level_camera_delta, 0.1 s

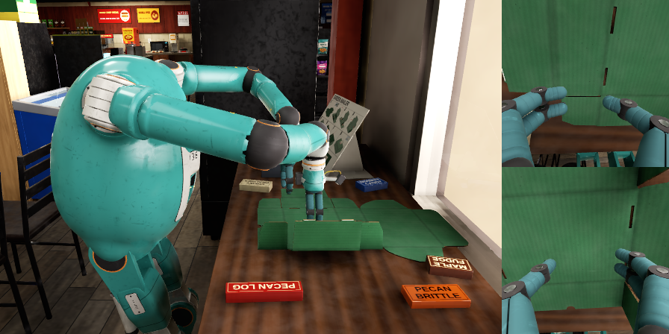R 161 479 975, 0 100 -1, -2 -1 -100, 84, tips 0 -51 145, 12 50 146, -12 50 147. L 115 478 1181, 1 100 -8, -1 -8 -100, 45, tips 0 31 133, 12 -31 131, -12 -31 130. Base. Camera 527, 0 32 95, 100 1 0

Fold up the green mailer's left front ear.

R499502500500500500501t500500500i500500500m500500500 L474512516499500501502t500503500i500500499m500500500
